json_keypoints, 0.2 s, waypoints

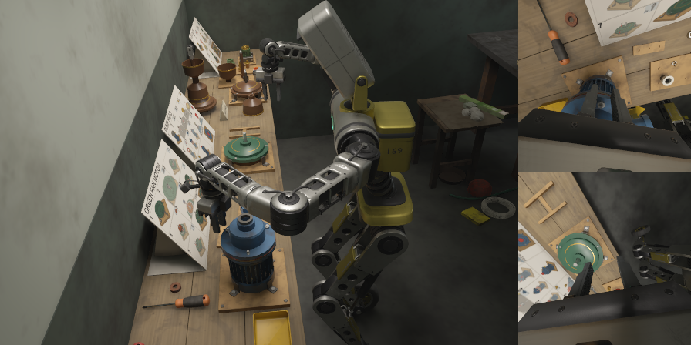R 329 -419 282, 0 0 -100, -98 19 0, 44. L 457 263 198, 0 0 -100, -39 -92 0, 24. Base. Camera 195 1229 1064, 11 -81 -57, -99 -8 -8
{"right": {"points": [329.3, -419.5, 401.9, 360.3, -425.4, 281.9, 297.9, -413.3, 282.0]}, "left": {"points": [457.1, 262.7, 317.6, 448.4, 242.8, 197.5, 465.6, 283.3, 197.6]}, "base": [0.0, 0.0, 0.000]}

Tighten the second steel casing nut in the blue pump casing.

{"right": {"points": [329.4, -419.4, 401.9, 360.4, -425.3, 281.9, 298.0, -413.2, 282.0]}, "left": {"points": [457.0, 262.8, 317.5, 448.5, 242.9, 197.5, 465.7, 283.4, 197.6]}}
